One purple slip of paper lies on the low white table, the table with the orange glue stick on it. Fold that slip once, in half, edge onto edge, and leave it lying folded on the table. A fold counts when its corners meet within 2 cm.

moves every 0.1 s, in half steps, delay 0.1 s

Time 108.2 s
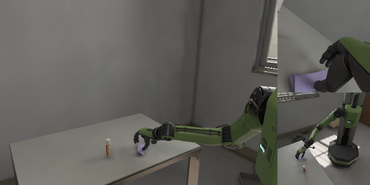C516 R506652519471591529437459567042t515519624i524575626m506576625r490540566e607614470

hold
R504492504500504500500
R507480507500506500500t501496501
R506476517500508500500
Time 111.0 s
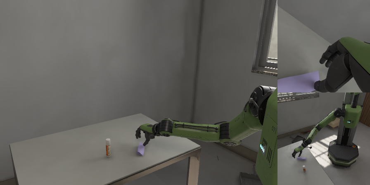C516 R508650528474591531444459572043t515518625i524575626m506576625r490540566e605612473

R497514500
R499510501
R500506503
R504492504500504500500t502496500
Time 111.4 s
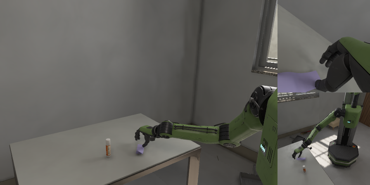C516 R507653528473591531442459571039t514521624i524575626m506576625r490540566e604613472

R507480507500506500500t502495500
R508476515500508500500
R506488522500508500500t500499500
R501506517500502500500t500501500
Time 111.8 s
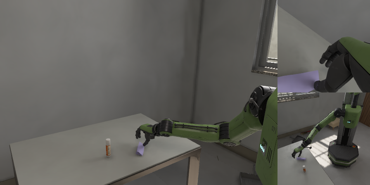C516 R508650529475591532445459573043t515517624i524575626m506576625r490540566e605611473

R496518507500496500500
R494518500500494500500
R496514502
R499510501
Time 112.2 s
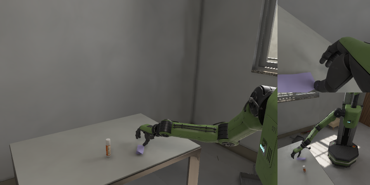C516 R508652532474591532444459572042t515519624i524575626m506576625r490540566e603612472

R501506501
R504492504500504500500t500497501
R507478504500506500500t500495501
R510472501500506500500
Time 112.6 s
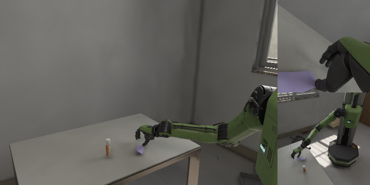C516 R508652532475591531445460573041t515519624i524575626m506576625r490540566e604611473

R510480495t500499500
R506490497500502500500t500501500
hold
hold
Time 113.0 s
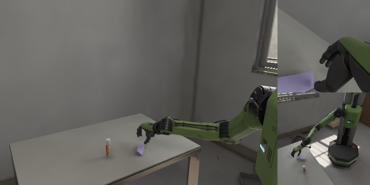C516 R510648531475591532447459574043t515517625i524575626m506576625r490540566e605610474

hold
R508486488500502500500
R515474475
R508474447501494499500
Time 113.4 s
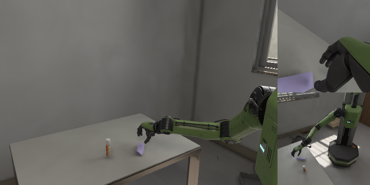C516 R511646530476591533448459575042t515518625i524575626m506576625r490540566e606610474

R495486421500484500500
R487496406500478500500
R488500407500476500500
R490502420500480500500
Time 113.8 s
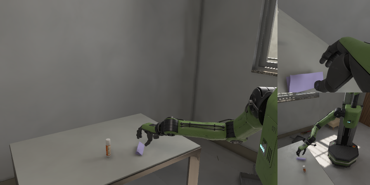C516 R509643513472591530439459568042t515518625i524575626m506576625r490540566e612609474

R494504437500484500500
R497504462
hold
hold
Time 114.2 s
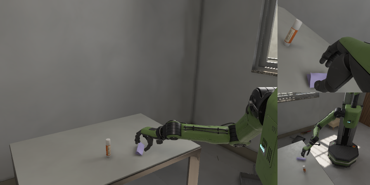C516 R508643502470591527433459562042t515518625i524575626m506576625r490540566e614612471

R500502500500500500500
R500504503t500504500i500496500m500496500
R502512524496506502500t501508499i499495499m500496499r500500499
R504518545494512503500t500503500i500497500m500497500r500499500
R506518558496516502500t501509498i499495499m500496499r500500499
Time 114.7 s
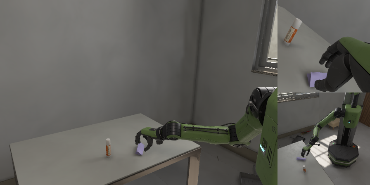C516 R508645504470591527434460563036t515522624i524572626m506573625r490540566e614612471

R505512559496516502500t500498500i500501500m501499500r500500501
R503508558499516501500i500501500
R502504557500514500500
R502500554500514500500
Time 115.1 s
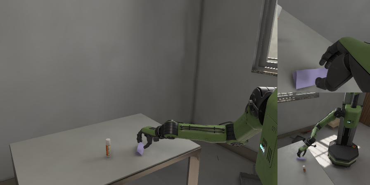C516 R510648516471592527442461572032t515524624i524571625m507570625r490540566e611611473

R499498548500514500500
R495506534500510494500
R489518517498506490500
R492520506498504490500
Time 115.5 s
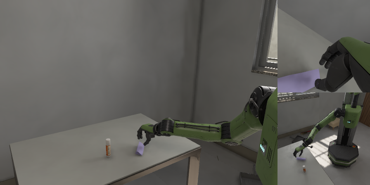C516 R509649526475592529448462577034t515522624i524571625m507571625r490540566e606612473

R494516503498502493500
R499514501
R500512500
R500508500499500501500
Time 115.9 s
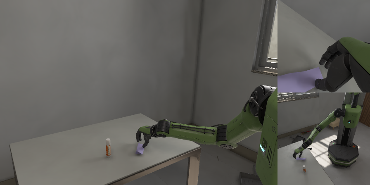C516 R508653527481594528448466578034t515523624i524571625m507571625r490540566e601614470

R501506501
hold
Rt501497501
Ri497501500
hold
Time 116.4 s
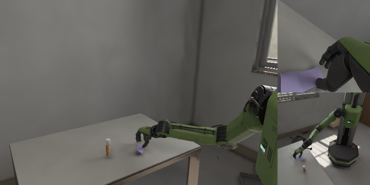C516 R508653526480594528448466578032t514524624i524571625m507571625r490540566e601614470

Ri498501500
Rt501497501
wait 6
Ri500503500
hold
hold
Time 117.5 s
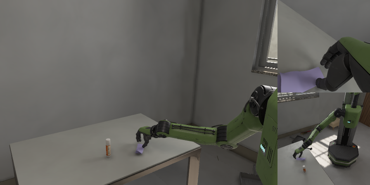C516 R508653526480594528448466578032t514525624i521573625m507571625r490540566e601614470

hold
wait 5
R500506506501502490500
R497508506499504480500
R495510506498506473500
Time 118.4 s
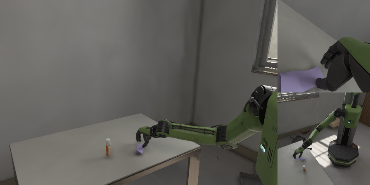C516 R508653526482594528447467578034t515525624i521575625m507571625r490540566e600614470

R495510506495506470500
R496512507493504472500
R497512506492504476500
R500512506492502479500
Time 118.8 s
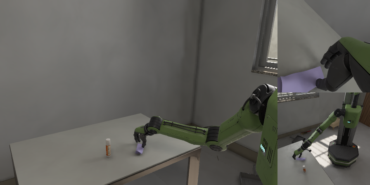C516 R506654527502597525445480581035t514523624i521575625m507571625r490540566e588614467

R502512504494500483500
R503510503495500490500
hold
hold
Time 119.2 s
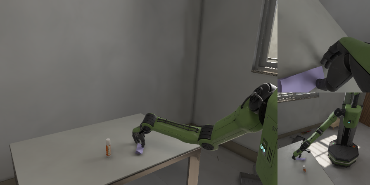C516 R506655527514597520444491582035t513523624i521575625m507571625r490540566e581613466

R507508501502500504500
R507506501505500510500
R510506501506500511500
R508506500505498510500
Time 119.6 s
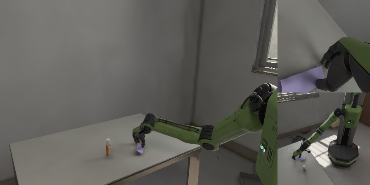C516 R506654527510597522445487582035t514523624i521575625m507571625r490540566e584614467

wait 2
R506508503
hold
Ri500497500
hold
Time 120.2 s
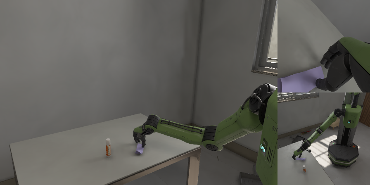C516 R506654527507597524444484582035t514523624i521575625m507571625r490540566e586614467

Ri500498500
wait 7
R504510504498502496500
R502510504495502490500
R502512504494502486500
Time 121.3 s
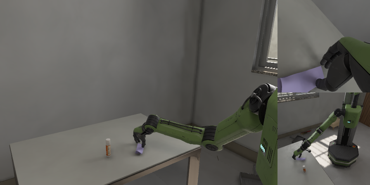C516 R506654527508597523444485582033t514523624i521572625m507571625r490540566e585614467

R502512504494500486500
R503512503494500489500
R503510503497500492500
R504510501498500496500
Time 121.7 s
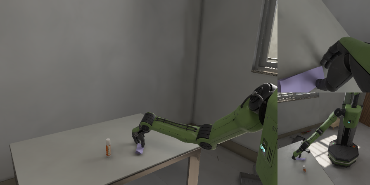C516 R506655527516597519444494583034t513523624i521572625m507571625r490540566e579612466

hold
hold
R508506500506500508500
R511504500510500518500
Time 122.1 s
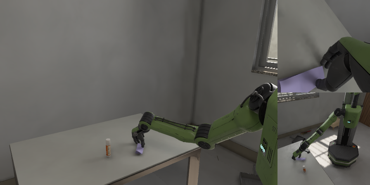C516 R506655527518597518444495583034t514523624i521572625m507571625r490540566e577612466

R513504498511498524500
R513504498509498525500
hold
hold
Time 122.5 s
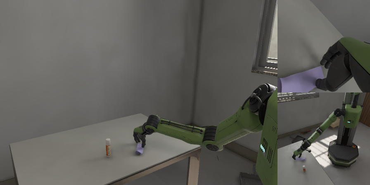C516 R506654527503597525445481581033t514524624i521572625m507571625r490540566e588614467

R504508501501500501500
hold
hold
R504508504500500500500i500496500
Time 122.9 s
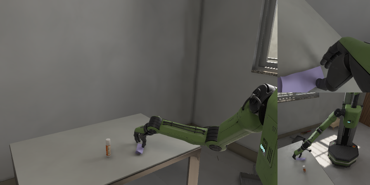C516 R507654527501597525445479581033t514524624i521572625m507571625r490540566e589615468

hold
hold
hold
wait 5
R503510503497502492500
